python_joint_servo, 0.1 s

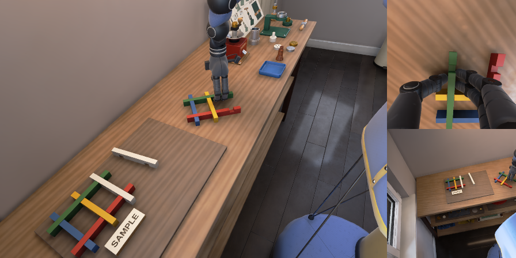R joints 118 47 -125 121 -67 10 41, 651 -274 26, -1 3 -100, -49 87 3, 15, tips 0 -19 176, 15 18 178, -15 19 178. Torso joints 592. Camera 438 447 590, 31 -63 -71, -93 -35 -9
arm.servo_j([2.064, 0.823, -2.180, 2.108, -1.177, 0.177, 0.710])
arm.gripper.move(0.015)
arm.move_thumb(0.000, -0.019, 0.176)
arm.move_index(0.015, 0.018, 0.178)
arm.move_middle(-0.015, 0.019, 0.178)
torso.move(0.592)

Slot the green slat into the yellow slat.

arm.servo_j([2.064, 0.824, -2.180, 2.109, -1.177, 0.177, 0.710])
arm.gripper.move(0.029)
arm.move_thumb(0.000, -0.027, 0.176)
arm.move_index(0.015, 0.026, 0.178)
arm.move_middle(-0.015, 0.026, 0.178)
